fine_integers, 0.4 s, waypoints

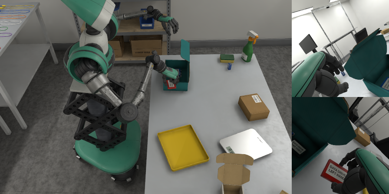R 465 -45 886, -1 -1 -100, 99 13 -1, 28, tips 15 18 125, 16 77 126, 6 45 62, -10 42 56, -22 42 51. L 476 376 977, 41 -44 -80, -70 41 -59, 28, tips 15 -25 125, 21 -68 125, 4 -68 126, -13 -69 121, -27 -71 109. Base. Camera 440 -1217 1917, -8 71 -70, 100 5 -6
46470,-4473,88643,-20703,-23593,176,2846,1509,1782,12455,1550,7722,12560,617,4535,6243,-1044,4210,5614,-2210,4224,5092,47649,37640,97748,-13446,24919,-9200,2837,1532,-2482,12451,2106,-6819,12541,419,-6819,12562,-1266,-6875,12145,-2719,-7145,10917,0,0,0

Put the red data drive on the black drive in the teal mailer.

47316,9600,85894,-22377,-22111,64,1331,1622,3585,12145,1714,5910,12254,619,4498,6265,-1065,4232,5603,-2170,4224,5076,47631,37634,97757,-13441,24915,-9220,2825,1534,-2484,12455,2104,-6816,12543,420,-6817,12565,-1269,-6933,12150,-2705,-7127,10961,8,-15,-1
